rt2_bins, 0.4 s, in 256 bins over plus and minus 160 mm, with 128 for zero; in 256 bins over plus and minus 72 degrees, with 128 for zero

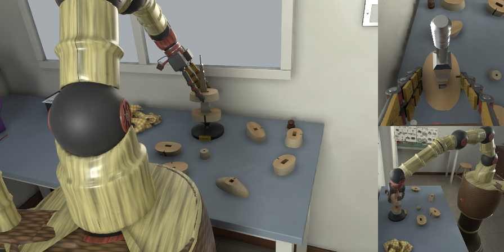R 758 -64 176, -2 -48 -88, -100 3 0, 68. Base. Camera -430 -268 692, 86 20 -48, 16 -98 -11

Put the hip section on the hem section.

0 128 127 92 128 128 128 165 128 128 128
